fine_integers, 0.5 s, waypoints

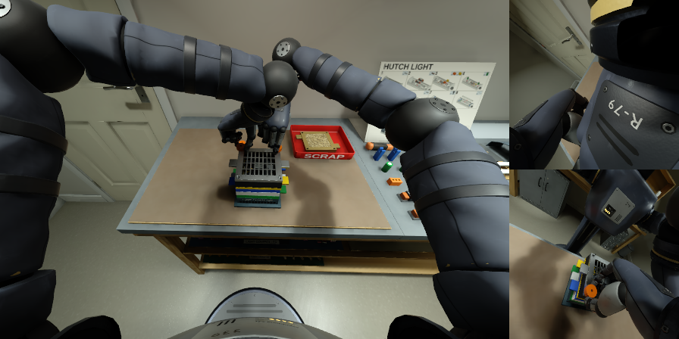R 503 -64 150, -1 1 -100, -96 27 1, 12, tips 15 27 124, 15 64 125, 6 44 74, -10 40 66, -21 39 59. L 507 37 151, 0 0 -100, -59 -81 0, 9, tips 16 -31 124, 16 -65 125, 6 -44 72, -10 -40 64, -21 -39 58. Base. Head 0 48. Camera 129 0 466, 67 0 -74, 0 -100 0
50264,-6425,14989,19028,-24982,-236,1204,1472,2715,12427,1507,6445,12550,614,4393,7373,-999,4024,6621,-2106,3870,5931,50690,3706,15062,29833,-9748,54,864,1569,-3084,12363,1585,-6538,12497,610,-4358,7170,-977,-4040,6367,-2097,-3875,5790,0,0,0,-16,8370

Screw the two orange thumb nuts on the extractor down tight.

50331,-6512,14981,13397,-28470,-63,0,1587,3477,12320,1635,5617,12360,621,4402,6853,-995,4014,6087,-2040,3976,5514,50665,3691,15026,27124,-15760,-66,0,1569,-3839,12159,1685,-5538,12197,617,-4366,6593,-968,-4038,5806,-2052,-3955,5330,-3,1,-2,-26,8369
